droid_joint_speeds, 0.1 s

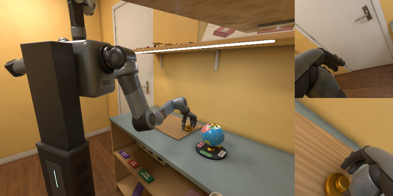R joints -6 20 4 96 0 -60 35, 498 -458 37, -1 0 -100, 84 -55 0, 73, tips 17 2 124, 28 92 125, 6 92 124, -13 40 66. L joints -30 75 55 131 84 -83 23, 418 443 437, 0 -1 -100, -100 -1 0, 96, tips 17 13 122, 29 -106 123, 6 -107 125, -18 -107 121. Torso joints 779. Base. Camera -484 -598 495, 88 41 -25, 42 -91 -1

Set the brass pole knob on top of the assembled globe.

[0.03, -0.02, -0.02, -0.13, -0.04, 0.10, 0.02, 0.24, 0.000, 0.000, 0.000, 0.000, 0.000, 0.000, 0.000, 0.000, 0.000, 0.000, 0.000, 0.000, 0.00, 0.02, -0.02, -0.02, 0.00, 0.02, 0.00, 0.00, 0.000, 0.000, 0.000, 0.000, 0.000, 0.000, 0.000, 0.000, 0.000, 0.000, 0.000, 0.000, 0.000, 0.000, 0.000, 0.00]
